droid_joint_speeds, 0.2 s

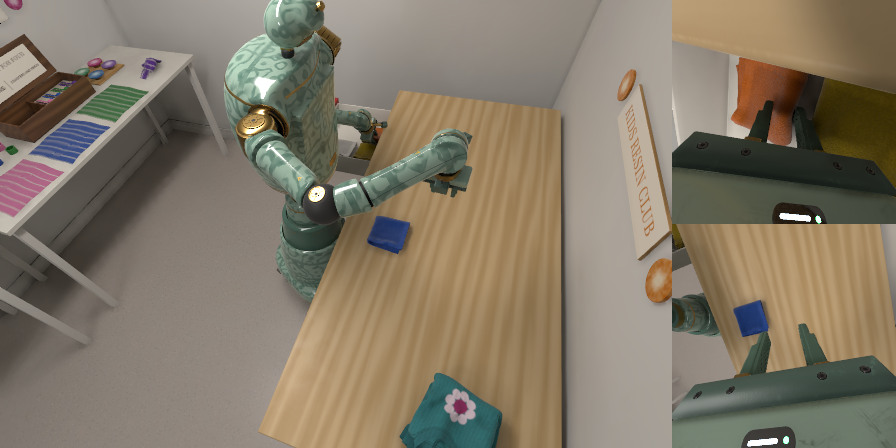R joints 94 40 -74 79 -115 111 100, 549 -195 1155, 3 34 -94, 100 -8 1, 40. L joints -29 -1 25 104 3 -64 2, 162 473 704, 14 49 -86, 0 -87 -50, 31. Torso joints 388. Base. Camera 562 -883 1894, -27 54 -80, 94 34 -8

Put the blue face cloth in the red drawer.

[0.00, 0.00, 0.00, 0.00, 0.00, 0.00, 0.00, 0.63, -0.10, -0.13, -0.01, 0.31, 0.03, -0.19, -0.01, 0.72, 0.000, 0.000, 0.000, 0.00]
